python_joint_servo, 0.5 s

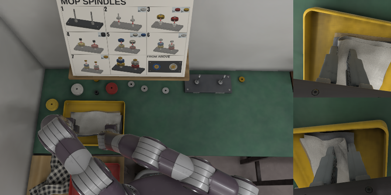R joints -62 71 0 74 -37 32 7, 371 242 35, 34 -4 -94, -94 8 -34, 22. L joints 38 42 32 86 9 17 -141, 384 432 36, 6 -1 -100, 99 -8 6, 19. Torso joints 754. Base. Camera 105 100 1287, 32 -2 -95, -7 -100 -1
right.servo_j([-1.079, 1.241, -0.002, 1.292, -0.638, 0.566, 0.130])
right.gripper.move(0.022)
left.servo_j([0.668, 0.736, 0.566, 1.495, 0.154, 0.303, -2.469])
left.gripper.move(0.019)
torso.move(0.754)
base.move(0.000, 0.000, 0.000)

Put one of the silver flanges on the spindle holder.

right.servo_j([-1.093, 1.219, 0.005, 1.316, -0.646, 0.563, 0.152])
left.servo_j([0.680, 0.708, 0.579, 1.521, 0.163, 0.288, -2.491])
left.gripper.move(0.022)
